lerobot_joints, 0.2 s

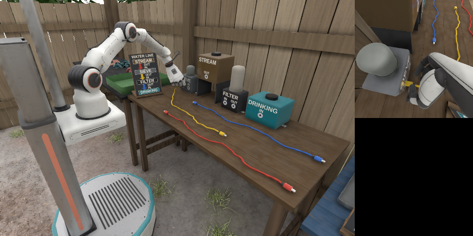R joints -22 53 67 -47 61 135, 824 212 65, 50 31 -81, -12 -90 -42, 17, tips 24 39 155, 25 94 156, 9 62 98, -14 57 86, -31 57 79. Torso joints 527. Base. Camera -156 -961 579, 55 69 -48, 78 -63 -1
{"j1.pos": -22.2, "j2.pos": 53.4, "j3.pos": 66.6, "j4.pos": -46.5, "j5.pos": 60.8, "j6.pos": 135.0, "grip.pos": 13, "thumb_x.pos": 23.6, "thumb_y.pos": 39.4, "thumb_z.pos": 154.5, "index_x.pos": 24.9, "index_y.pos": 93.6, "index_z.pos": 156.0, "middle_x.pos": 9.1, "middle_y.pos": 62.4, "middle_z.pos": 98.3, "ring_x.pos": -14.1, "ring_y.pos": 56.9, "ring_z.pos": 86.0, "little_x.pos": -31.0, "little_y.pos": 57.3, "little_z.pos": 78.6, "t1.pos": 526.7, "forward.pos": 0.0, "left.pos": 0.0, "turn_left.pos": 0.0}

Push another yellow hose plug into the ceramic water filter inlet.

{"j1.pos": -21.1, "j2.pos": 48.2, "j3.pos": 72.1, "j4.pos": -46.8, "j5.pos": 62.6, "j6.pos": 134.6, "grip.pos": 12, "thumb_x.pos": 24.0, "thumb_y.pos": 39.2, "thumb_z.pos": 154.5, "index_x.pos": 24.9, "index_y.pos": 93.9, "index_z.pos": 155.9, "middle_x.pos": 9.1, "middle_y.pos": 61.4, "middle_z.pos": 104.3, "ring_x.pos": -14.1, "ring_y.pos": 56.9, "ring_z.pos": 92.0, "little_x.pos": -31.0, "little_y.pos": 56.3, "little_z.pos": 81.6, "t1.pos": 526.7, "forward.pos": 0.3, "left.pos": 0.0, "turn_left.pos": 0.0}
